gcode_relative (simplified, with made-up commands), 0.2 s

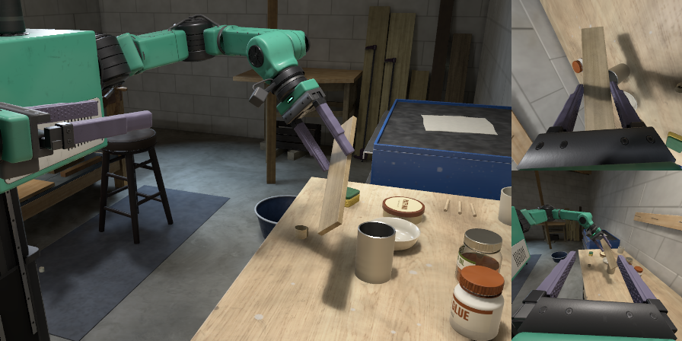R 358 -156 379, 26 96 -7, 97 -26 0, 80. L 537 218 232, 63 -23 -74, -67 32 -67, 51. Camera 689 -587 504, -33 88 -35, 94 35 0

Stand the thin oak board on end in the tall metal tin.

T2 G91 G1 X17.9 Y2.3 Z12.6 A7.7 B-2.7 C0.2 S41.1
